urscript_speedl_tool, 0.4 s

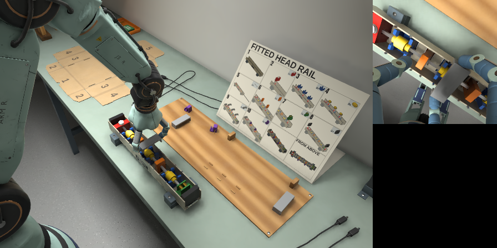R -141 655 664, -14 97 19, 63 24 -74, 77, tips 0 -46 147, 41 23 147, -41 23 146. Base. Camera 752, -1 67 74, 100 2 0

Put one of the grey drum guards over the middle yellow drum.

speedl(in_tool([-0.016, 0.002, 0.002, 0.00, -0.01, 0.03]), a=5)
rq_move(143)
set_thumb([0.000, 0.000, 0.000])
set_index([-0.003, 0.000, -0.002])
set_middle([0.003, 0.000, 0.000])
set_base([0.000, 0.000, 0.000])
